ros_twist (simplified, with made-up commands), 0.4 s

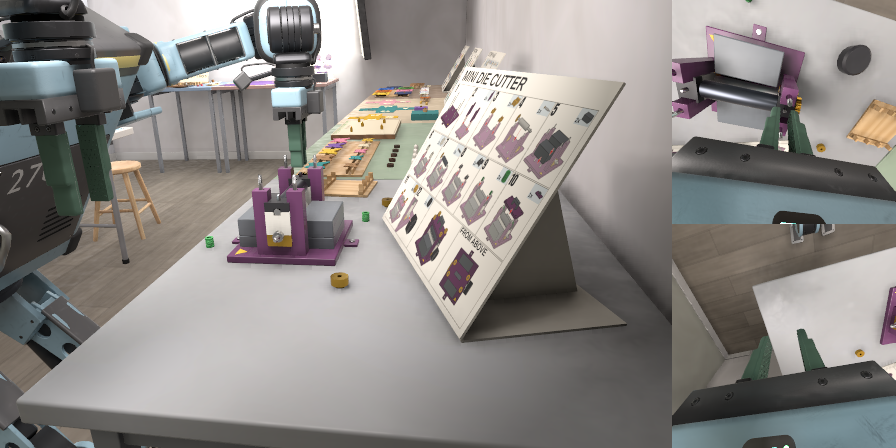R 370 -284 187, 0 -1 -100, 1 100 -1, 37. L 468 143 128, 0 0 -100, 0 100 0, 13. Base. Camera 689 -704 311, -18 93 -33, 98 17 -4

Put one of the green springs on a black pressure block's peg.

right_twist: {linear: {x: 0.000, y: 0.000, z: 0.000}, angular: {x: 0.00, y: 0.00, z: 0.00}}
right_gripper: {position: 0.037}
left_twist: {linear: {x: -0.104, y: -0.068, z: 0.076}, angular: {x: 0.01, y: 0.01, z: 0.00}}
left_gripper: {position: 0.029}
cmd_vel: {linear: {x: 0.000, y: 0.000}, angular: {z: 0.000}}
